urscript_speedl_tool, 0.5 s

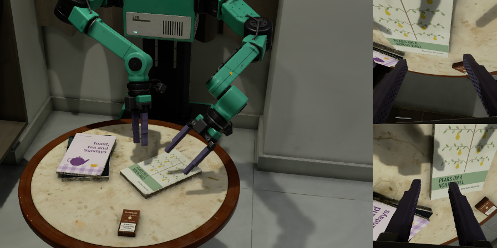R -107 917 1328, 5 92 -40, 54 -36 -76, 39. L 6 914 1233, -66 70 -27, 58 24 -78, 80. Camera 1465, 2 54 84, 100 -3 0

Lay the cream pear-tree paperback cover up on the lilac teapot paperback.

speedl(in_tool([0.026, 0.005, 0.047, -0.04, -0.04, 0.10]), a=5) # right
rq_move(130) # right
speedl(in_tool([0.017, 0.016, 0.046, 0.06, -0.08, 0.08]), a=5) # left
rq_move(0) # left
